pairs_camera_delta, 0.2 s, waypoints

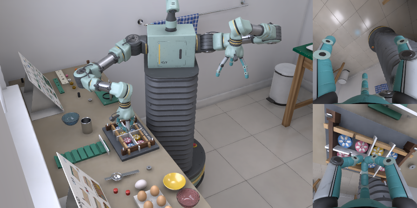R -155 135 1788, 2 84 54, -28 -52 81, 2, tips 0 -13 141, 6 4 139, -6 3 139. L 385 -168 1739, 1 82 57, -93 22 -30, 142, tips 0 82 147, 71 -41 147, -71 -41 147. Base. Camera 1200, -1 -83 -56

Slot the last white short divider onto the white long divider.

R: position x=-39 y=+5 z=-15 rotation rx=+0.6 ry=+22.1 rz=+15.5 grip=+25 thumb thumb_x=+0 thumb_y=-11 thumb_z=+6 index index_x=+14 index_y=+8 index_z=+8 middle middle_x=-14 middle_y=+8 middle_z=+8 | L: position x=+0 y=+0 z=+0 | base forward=+0 left=+0 turn_left=+0.0
